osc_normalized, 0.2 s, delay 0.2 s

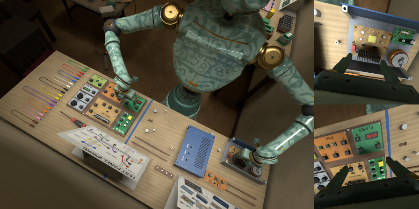R 394 -313 130, 0 1 -100, 0 100 1, 110. L 379 445 89, -1 0 -100, 4 100 0, 82. Base. Camera 767 -8 1034, -43 -13 -89, -46 88 10

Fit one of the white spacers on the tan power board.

[0.000, 0.000, 0.000, 0.000, 0.000, 0.000, -1.00, -0.053, -0.266, -0.012, 0.002, -0.005, -0.152, -0.49, 0.000, 0.000, 0.000]
